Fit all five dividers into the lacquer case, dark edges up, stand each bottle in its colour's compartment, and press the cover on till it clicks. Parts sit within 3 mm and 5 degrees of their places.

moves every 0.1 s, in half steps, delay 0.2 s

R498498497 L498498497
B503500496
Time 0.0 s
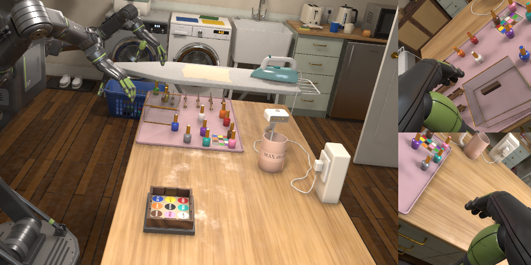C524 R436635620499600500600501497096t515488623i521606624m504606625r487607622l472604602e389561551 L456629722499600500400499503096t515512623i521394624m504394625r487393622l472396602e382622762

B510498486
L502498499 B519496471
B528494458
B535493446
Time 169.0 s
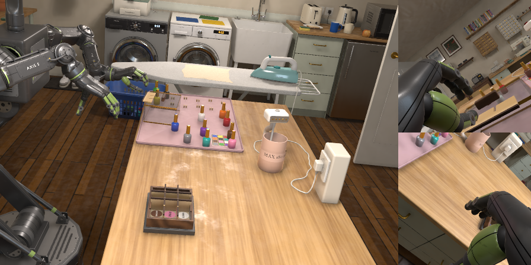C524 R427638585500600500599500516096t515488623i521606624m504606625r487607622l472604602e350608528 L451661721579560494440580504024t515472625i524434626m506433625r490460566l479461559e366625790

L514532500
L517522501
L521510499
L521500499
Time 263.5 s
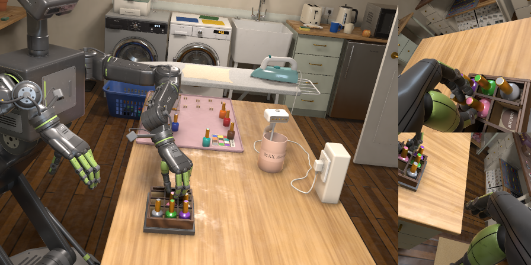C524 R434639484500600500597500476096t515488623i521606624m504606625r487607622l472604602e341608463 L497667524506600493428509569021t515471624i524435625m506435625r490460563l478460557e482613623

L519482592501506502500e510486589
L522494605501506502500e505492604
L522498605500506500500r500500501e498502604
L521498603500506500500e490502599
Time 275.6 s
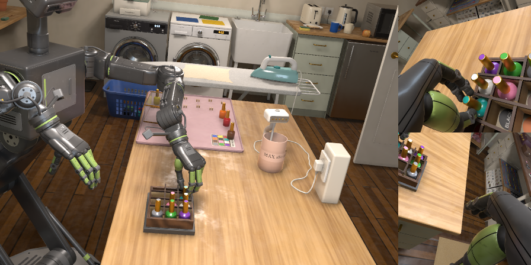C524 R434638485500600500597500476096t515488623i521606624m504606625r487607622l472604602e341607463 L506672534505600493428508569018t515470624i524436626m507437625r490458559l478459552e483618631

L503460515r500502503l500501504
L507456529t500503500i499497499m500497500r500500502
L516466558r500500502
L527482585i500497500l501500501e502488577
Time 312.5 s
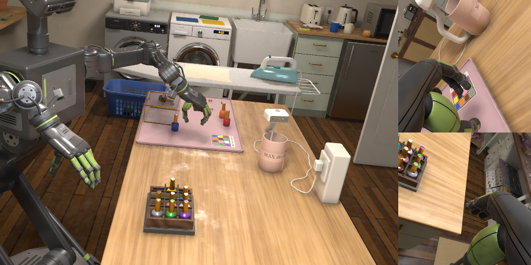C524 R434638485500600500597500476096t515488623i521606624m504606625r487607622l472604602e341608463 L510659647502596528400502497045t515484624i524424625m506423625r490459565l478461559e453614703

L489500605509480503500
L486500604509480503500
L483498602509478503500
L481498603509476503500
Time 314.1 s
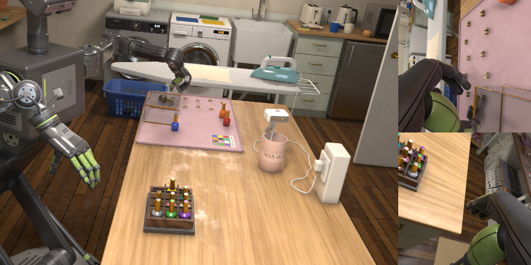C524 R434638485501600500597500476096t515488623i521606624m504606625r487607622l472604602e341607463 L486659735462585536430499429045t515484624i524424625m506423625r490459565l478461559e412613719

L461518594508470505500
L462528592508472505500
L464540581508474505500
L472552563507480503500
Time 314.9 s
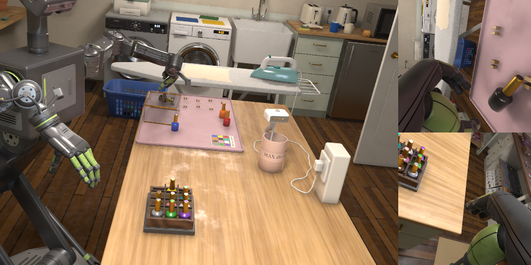C524 R434638485500600500597500476096t515488623i521606624m504606625r487607622l472604602e341608463 L471674768445579527460503408045t515484624i524424625m506423625r490459565l478461559e415613719

hold
hold
hold
hold
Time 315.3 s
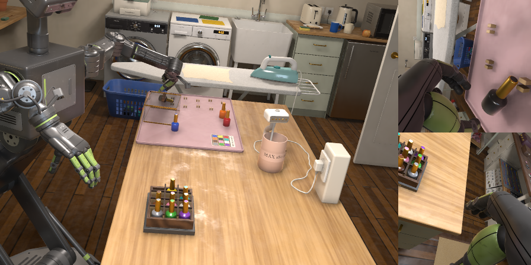C524 R434638485501600500597500476096t515488623i521606624m504606625r487607622l472604602e341608463 L471675768446579527460503409045t515484624i524424625m506423625r490459565l478461559e415613719

hold
L501498494
L503498493
hold
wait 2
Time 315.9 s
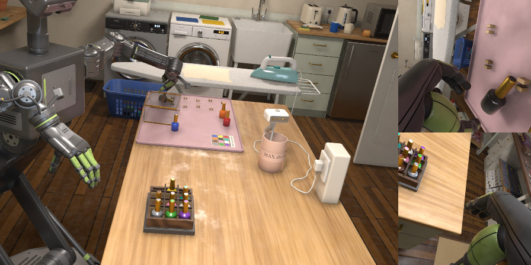C524 R434638485500600500597500476096t515488623i521606624m504606625r487607622l472604602e341608463 L471675768446579527459503409045t515484624i524424625m506423625r490459565l478461559e416613719

L505508497
L508520495498500501500
L507528496
L503532498
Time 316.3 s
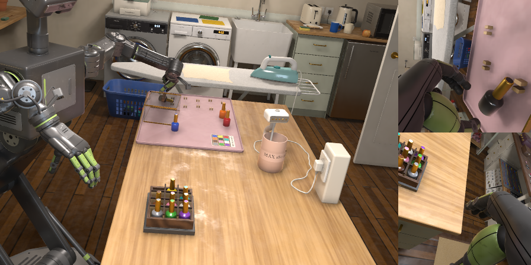C524 R434638485500600500597500476096t515488623i521606624m504606625r487607622l472604602e341608463 L472679767445579526460502409045t515484624i524424625m506423625r490459565l478461559e417613718

L501530497
L501522497
L501510497
L499502498
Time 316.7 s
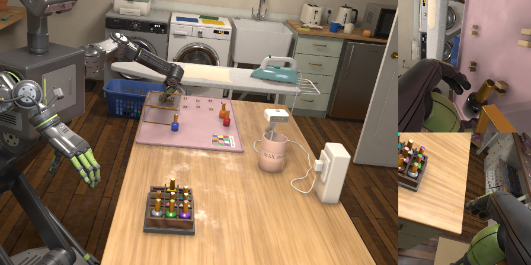C524 R434638485500600500597500476096t515488623i521606624m504606625r487607622l472604602e341608463 L472685767445579526459502409045t515484624i524424625m506423625r490459565l478461559e421613718

hold
Lt500495500i500504500m500504500
hold
Lt500495500i500504500m500504500
Lt500496500i500504500m500504500
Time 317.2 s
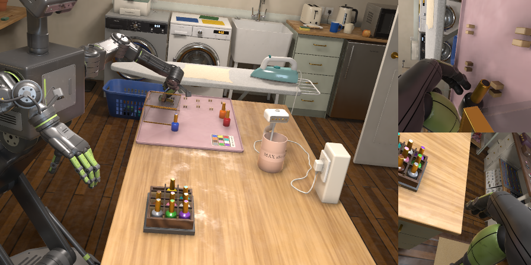C524 R434638485500600500597500476096t515488623i521606624m504606625r487607622l472604602e341608463 L472685767445579526459502409040t515481624i524426625m506426625r490459565l478461559e421613718

Lt500496500i500504500m500504500
Li500504500m500504500
Lt500496500i500504500m500504500
Lt500496500i500504500m500504500
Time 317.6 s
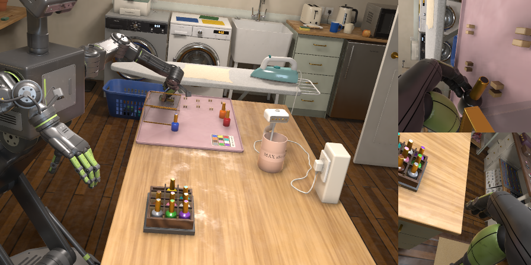C524 R434638485500600500597500476096t515488623i521606624m504606625r487607622l472604602e341608463 L472685767445579526459502409031t515477624i524431625m506431625r490459565l478461559e421613718

Lt500501500i500499500m500504500
Lt500497500i500501500m500501500
Lt501491498i499504499m500502499r500500499l501500499
Lt501485496i499507498m500504498r500500497l501500497
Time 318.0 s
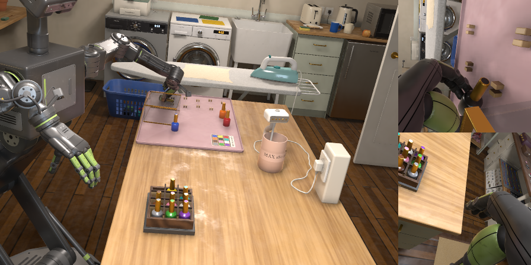C524 R434638485500600500597500476096t515488623i521606624m504606625r487607622l472604602e341608463 L472685767445579527459503409030t515477625i524431625m506433625r490459565l478461559e421613718

Lt501485496m500506497
L501490497i499508498m499507497r500500497
L501482497m499507498r500500497l500500498
L499470498l500500498
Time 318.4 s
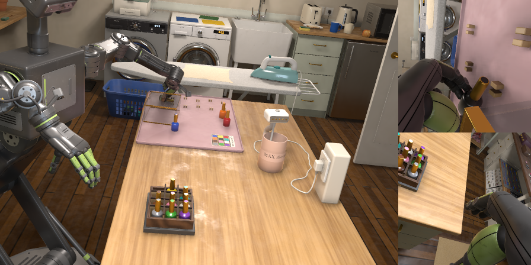C524 R434638485500600500597500476096t515488623i521606624m504606625r487607622l472604602e341608463 L472685767445579526459502409027t515474624i524432625m507433625r490459563l479461557e420613718

L499464498r500500497l500500498
L501474497t501486497r500499497l501499498
hold
Lr500499497l500499498
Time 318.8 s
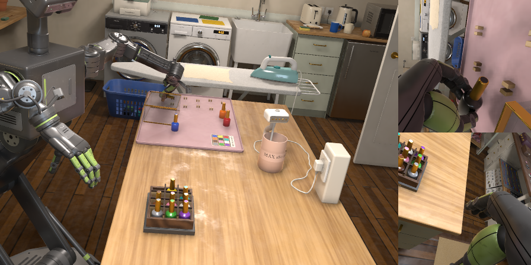C524 R434638485500600500597500476096t515488623i521606624m504606625r487607622l472604602e341608463 L472679767445580526459503409027t515474624i523432625m506433625r490460560l479460554e418613718

hold
hold
L499496498500500496500r499499499l500499499
L497496499496502491500
L496496498491504482500
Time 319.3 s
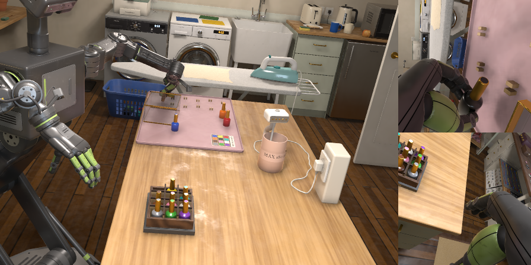C524 R434638485500600500597500476096t515488623i521606624m504606625r487607622l472604602e341608463 L473679767446580526459503409027t515474624i523432625m506433625r490458557l478459552e418613718

L496496498486504475500
L494496499483504470500e442508506
L493496497482506469500
L492496498484508468500
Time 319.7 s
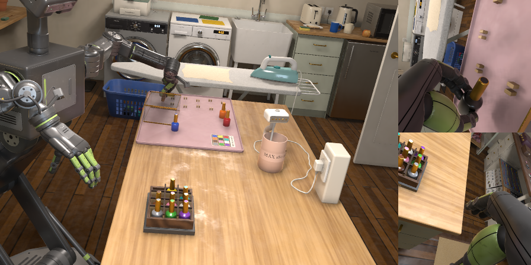C524 R434638485500600500597500476096t515488623i521606624m504606625r487607622l472604602e341608463 L472679767459589521457502410027t515474624i523432625m506433625r490458556l478458551e408613719

L493496500483508466500
L494498499481506467500e441524493
L494498499481506467500
L494500499481506467500
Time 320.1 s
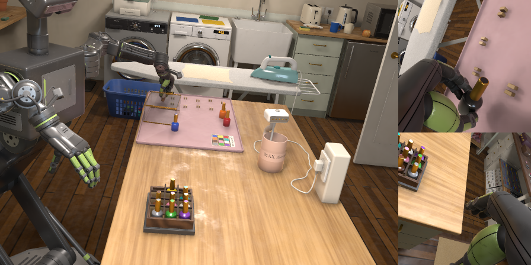C524 R434638485501600500597500476096t515488623i521606624m504606625r487607622l472604602e341607463 L471679767486599508452501412027t515474624i523432625m506433625r490458556l478458551e394617719

L493500500482506469500
L493498500482506469500
L493500500479506468500
L496500500479506468500
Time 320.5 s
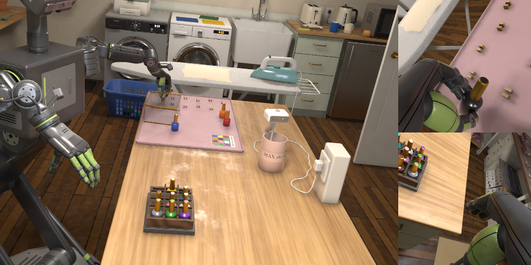C524 R434638485501600500597500476096t515488623i521606624m504606625r487607622l472604602e341607463 L471680766511599494448501414027t515474624i523432625m506433625r490458556l478458551e384622716

L496500500480506470500
L496502500480506470500
L496502500479506468500
L494502499479506468500e495564482
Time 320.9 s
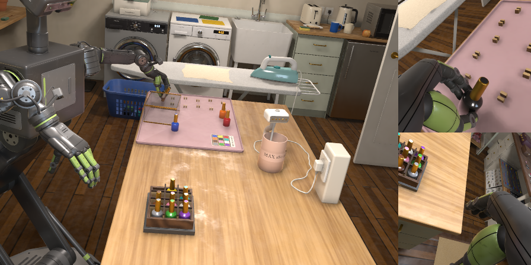C524 R434638485501600500597499476096t515488623i521606624m504606625r487607622l472604602e341607463 L471681766533592478444500417027t515474624i523432625m506433625r490458556l478458551e379631713

L494502499479506471500
L496504500479506471500
L498504501479506471500t500486497r500499499
L497506499480506473500
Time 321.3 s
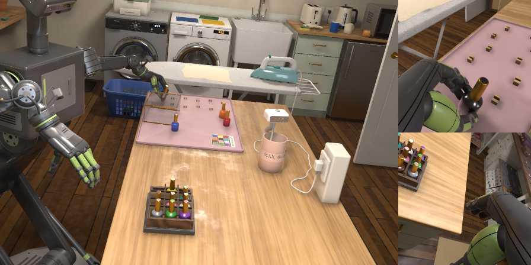C524 R434638485501600500597499476096t515488623i521606624m504606625r487607622l472604602e341608463 L470681766550579464441500419027t515474624i523432625m506433625r490458556l478458551e380644709

L499504498484506475500
L499504498488504482500
L499502498493502490500
hold
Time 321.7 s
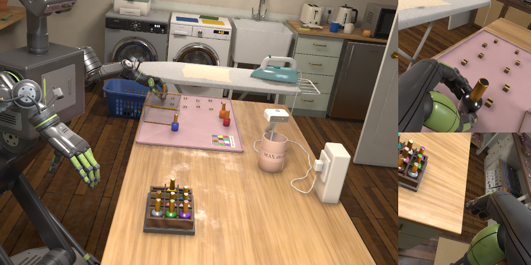C524 R434638485501600500597499476096t515488623i521606624m504606625r487607622l472604602e341608463 L470682765563561451438501422027t513474624i523433625m506433625r490457556l478458551e385652707

L502500499
L502500499500500500500
hold
L501498497498500501500
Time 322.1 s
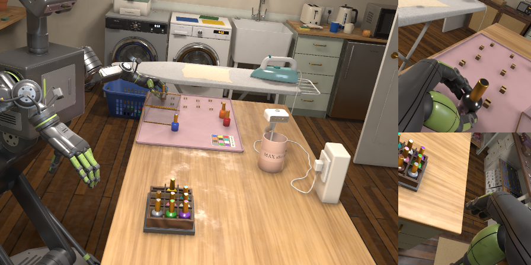C524 R434638485501600500597499476096t515488623i521606624m504606625r487607622l472604602e341608463 L470683765564558450437502422027t513474624i523433625m506433625r490457556l478458551e386653707

hold
L502500499498500504500t502486497
L503506498496500505500
L505510497496500505500
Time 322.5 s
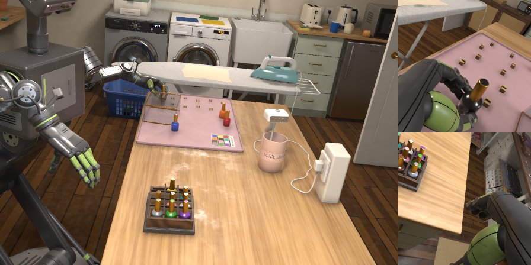C524 R434638485501600500597499476096t515488623i521606624m504606625r487607622l472604602e341608463 L470683765563558449437500422027t513474624i523433625m506433625r490457556l478458551e386652707

L503510498498500504500
L502508499t502489497i500505499m500505498
L501504497t501496500i500502500m500502500
Lt500501500i500499500m500499500
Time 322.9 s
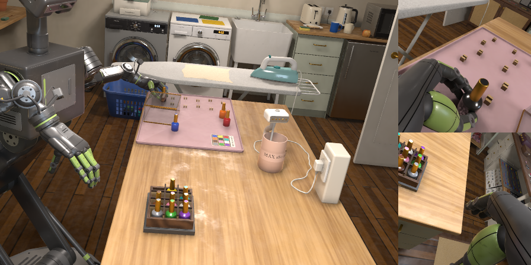C524 R434638485501600500597499476096t515488623i521606624m504606625r487607622l472604602e341608463 L470685765562559448437496422027t514474624i523433625m506433625r490457556l478458551e388652707

Lt500503500i500497500m500497500
Lt500505500i500495500m500495500
Lt501509500i500491500m500490500r500502504l501502502
Lt501507500i500494500m500493500r500501504l500501503
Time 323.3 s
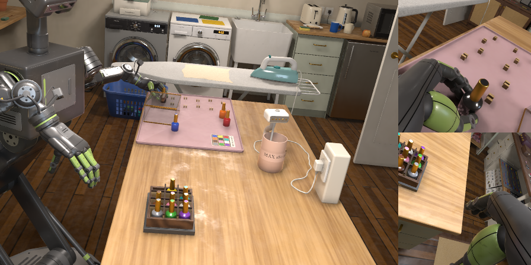C524 R434638485501600500597499476096t515488623i521606624m504606625r487607622l472604602e341608463 L470686765562559448437496422033t514478625i524430625m506430625r490457556l478458551e388652707

Lt501503500r500502507l501502506
hold
Lr500500504l500500503
Lr500500502l500500502
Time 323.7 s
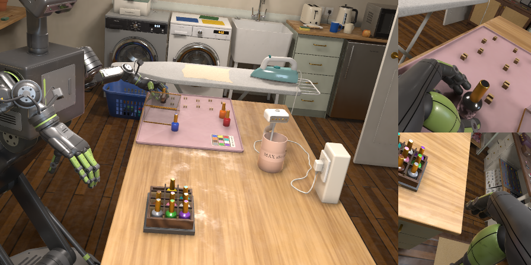C524 R434638485501600500597499476096t515488623i521606624m504606625r487607622l472604602e341608463 L470686765562559448437497422045t515484625i524424625m506423625r490459562l479461557e388652707

Lr500500502l500500502
hold
Lr500500502
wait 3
L502496499
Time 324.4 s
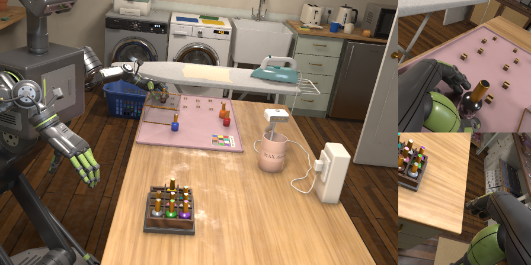C524 R434638485501600500597499476096t515488623i521606624m504606625r487607622l472604602e341608463 L470686765562559448437497422045t515483625i524424625m506423625r490459566l478461559e388652707

L502486499
L501470497
L501454497
L501442497
L501436497
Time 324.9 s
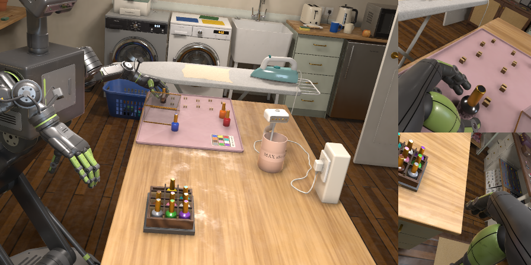C524 R434638485501600500597499476096t515488623i521606624m504606625r487607622l472604602e341608463 L470680765562559448437497422045t515483625i524424625m506423625r490459566l478461559e386650708

L502438499501500502500t500494500i500505500m500505500
L503450498507500507500
L504466495514498515500t500494500i500505500
L503480493519494521500t500495500i500505500m500505500
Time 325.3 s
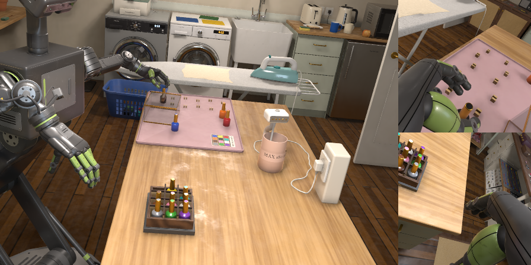C524 R434638485501600500597499476096t515488623i521606624m504606625r487607622l472604602e341608463 L470667765559563450438497422036t515479625i524428625m506428625r490459566l478461559e382644710

L503490493522494524500t500495500i500505500m500505500
L505492492524494525500t500498499i500501500m500501500
L506494494525494527500t500493498i500503499m500502499r500500499
L506496494526494529500t500499500i500501500m500501500r500501500
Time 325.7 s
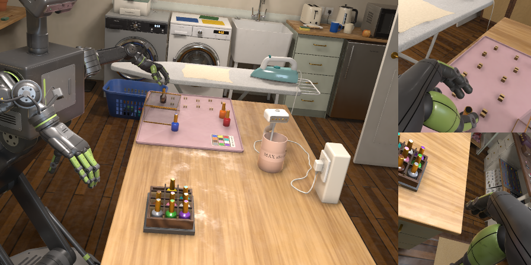C524 R434638485501600500597499476096t515488623i521606624m504606625r487607622l472604602e341608463 L470666765548581465442499419027t515474624i524432625m506431625r490459566l478461559e377634712

L506496494523494528500
L505496492523492528500
L506496494523492528500
L506498494523492528500
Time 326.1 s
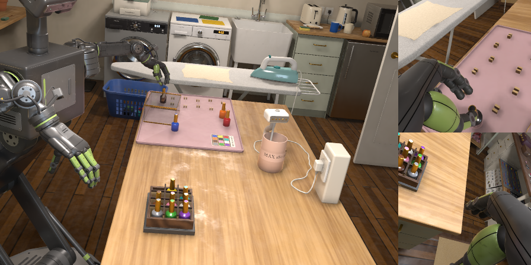C524 R434638485501600500597500476096t515488623i521606624m504606625r487607622l472604602e341608463 L470666765530594483446502416025t515473625i524433625m506433625r490460566l478461559e376621714

L506498494523492528500
L506498494520494527500
L506500494518494524500
L504502495514496517500
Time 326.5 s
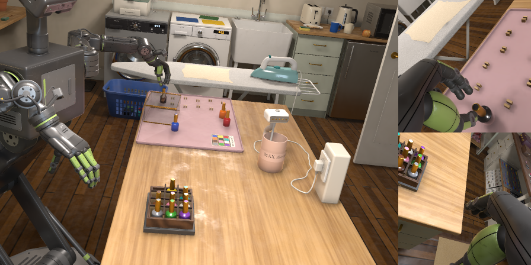C524 R434638485501600500597500476096t515488623i521606624m504606625r487607622l472604602e341608463 L471666765510599500450505414025t515473625i524433625m506433625r490460566l478461559e381612716

L502502496508498509500
L502502499503498505500
hold
hold
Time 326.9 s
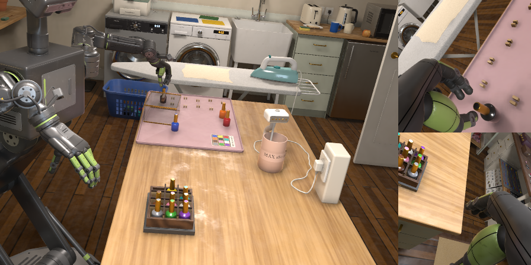C524 R434638485501600500597499476096t515488623i521606624m504606625r487607622l472604602e341608463 L471667765503600506451506413025t515473625i524433625m506433625r490460566l478461559e385609717

hold
L499510498
L500524500502500499500t500499500
L500530500t501494498i500503499m500502499r500499499
L502528499t500498500i500503500m500503500r500499500
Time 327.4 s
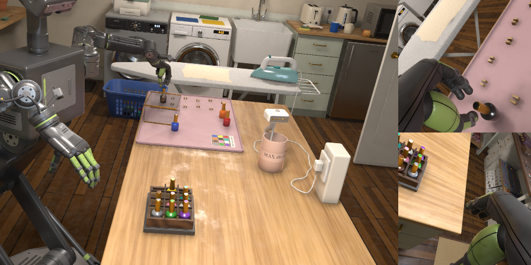C524 R434638485501600500597499476096t515488623i521606624m504606625r487607622l472604602e341608463 L470669765503600506452507413025t515473625i524433625m506433625r490460566l478461559e385610717

L502516499t501493498i500503499m500503499r500500499
Lt501488497i499505499m500505498r500500497l500500498
Lt500502500i500499500m500499500r500500501l501500500
Lt500499500i500501500m500501500r500499500
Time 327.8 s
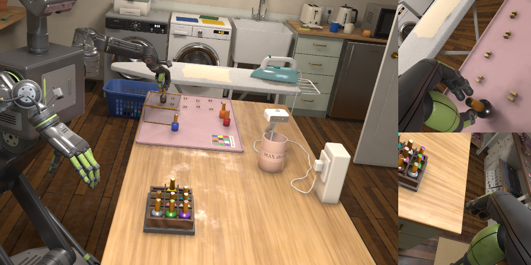C524 R434638485501600500597499476096t515488623i521606624m504606625r487607622l472604602e341608463 L470674765504600506452507413014t516466623i524437624m506436624r490460565l478461559e385611717

Lt500496499i500504499m500503500r500499498l500500498
L501496497t501486496i499508498m500507498r500500497l500500497
L501488497t501485495i499508498m500507498r500500497
L501478497t502488496r500500497l501499498
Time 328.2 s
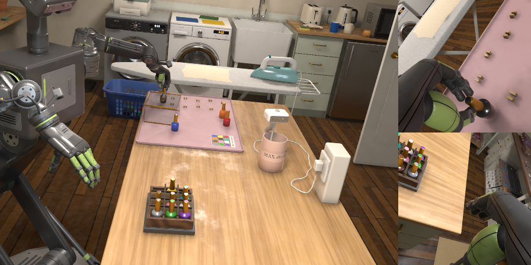C524 R434638485501600500597499476096t515488623i521606624m504606625r487607622l472604602e341608463 L470673765504600506452507413011t516464623i524438624m506438624r490459564l479460558e385611717

L501470497i498510497m500504499l501499498
L502466499i498512496r500500497l501499498
L502476499t503490497r500499497l500500498
Lm500502500l500500498
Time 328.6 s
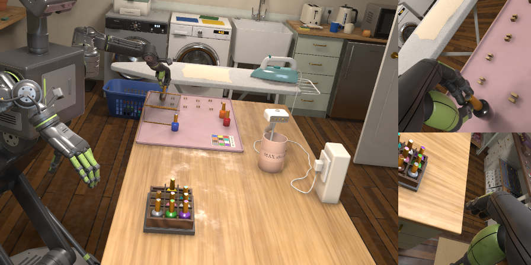C524 R434638485501600500597499476096t515488623i521606624m504606625r487607622l472604602e341608463 L471668765504600506452507413003t514460622i523438625m506446622r490459560l479460554e385609717

Lt504489496i498512497r500499497l500500498
Lt504488496l500499498
L501496497m500501500r500499498
L501484497t504487496i498513496m500502500
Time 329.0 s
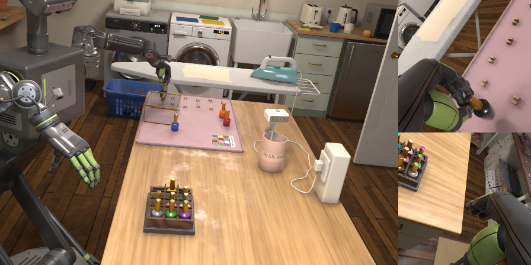C524 R434638485501600500597500476096t515488623i521606624m504606625r487607622l472604602e341608463 L471667765504600506452507413002t514460622i524439625m506447622r490458557l479459552e385609717

L501468494i498514495
L505444485500504500500e493490497
L510424472500508500500e493488497
L518420450500514500500t505488496i497513496
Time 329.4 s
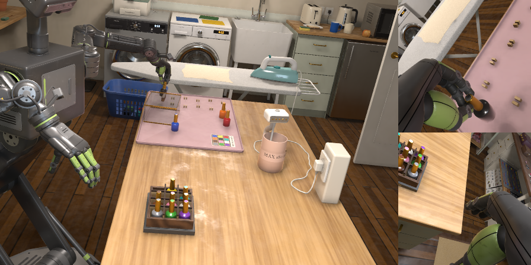C524 R434638485500600500597500476096t515488623i521606624m504606625r487607622l472604602e341608463 L471660764504600506451507413001t514460623i525439626m506449622r490457556l478459551e384607717

L525426429500520500500t505490496i497512496
L530442414501526502500t506491497m500499500r499499500
L532458406501528502500t505492498i498511497
L536472401498530501500t505492498m500499501
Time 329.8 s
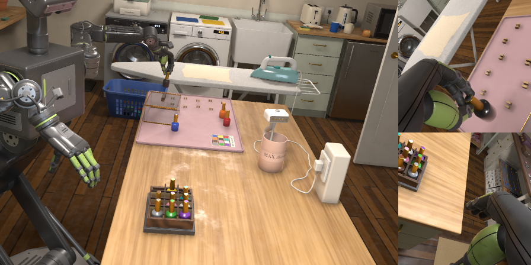C524 R434638485501600500597499476096t515488623i521606624m504606625r487607622l472604602e341608463 L476645750505600506439508421002t514461623i524439626m506449622r490457556l478459551e383604716

L537480400498532501500m500499501
L536488398500532500500m500499501
L536494398500532500500t504493498i498509497m500498501e526506507
L535496396497530499500t503495499i498507498e532510508
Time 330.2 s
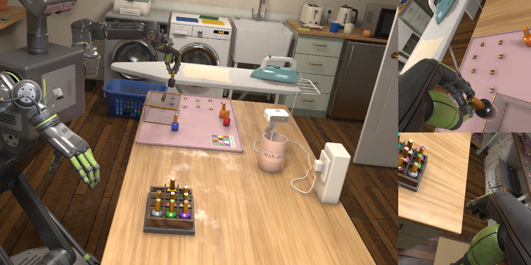C524 R434638485501600500597500476096t515488623i521606624m504606625r487607622l472604602e341608463 L483641731505600505424507436004t515462624i524440626m506447623r490457556l478459551e386602717

L535498396497530499500t502496499m500497501r500500501e539510508
L532498396500530500500t501497499i499506498r500501502l500500501
L530498395500528500500i499505498l500501502
L527498394498528501500t501497499r500501503l501501503
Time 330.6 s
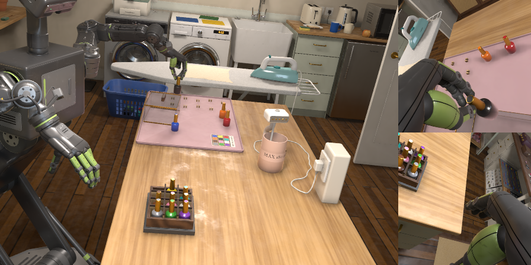C524 R434638485501600500597500476096t515488623i521606624m504606625r487607622l472604602e341608463 L491640708506600503411507455006t516464624i524440626m506445624r490457557l478459551e394604718

L525498395498526501500t501494498
L522498395500524500500t502491497i499506498m500501499r500500501l501500501
L520498394500524500500t502489497i499507498m500502499r500500498l500499499
L518498395500522500500t502489496i499508497m500503499r500499497l500499498
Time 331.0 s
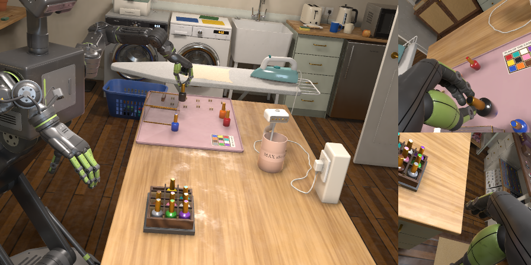C524 R434638485500600500597500476096t515488623i521606624m504606625r487607622l472604602e341608463 L497640682506600502403506476007t516464624i524440626m506444624r490458560l479460554e408605719

L517498394500520500500t502488496i498509497m500503499
L514498393498520501500r500499498l500499498
L511498393497518499500t503491497i498510497
L510498394499516498500
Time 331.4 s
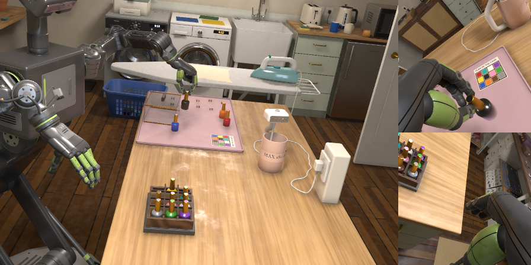C524 R434638485500600500597500476096t515488623i521606624m504606625r487607622l472604602e341608463 L501640658506600501400506493003t515462624i524440626m506447623r490457557l478458552e427608716

L508498395500516500500m500499501r500500499
L504500392500514500500t503492498i498509497e602526441
L503498394500512500500e597518430
L500496393500512500500t503493498m500499500e590514425
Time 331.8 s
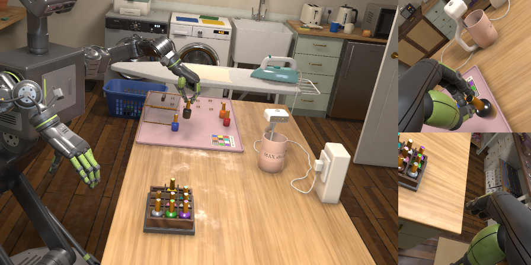C524 R434638485500600500597500476096t515488623i521606624m504606625r487607622l472604602e341607463 L503640638506600500400506503003t515462624i524440626m506447623r490457556l478458551e450615706

L500498393500512500500t503494498i498508497
L496498395500510500500t503496499i499507498m500498501r500500501
L494498395500508500500l501501501
L492496396499508498500t502494498r500501502
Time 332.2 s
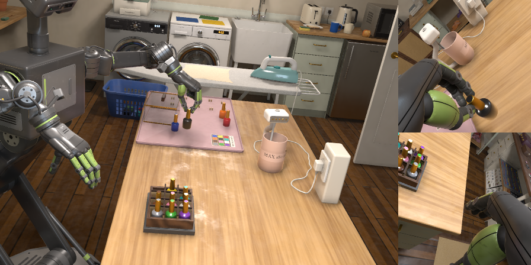C524 R434638485500600500597500476096t515488623i521606624m504606625r487607622l472604602e341607463 L503640611506600499401506513005t516463624i524440626m506446624r490457556l478458551e469618687

L491498394499506498500
L489498395500506500500t501494498i498506498l500500501e541496395
L488498396500506500500t501495499e531484401
L485498396t502494498e524472401
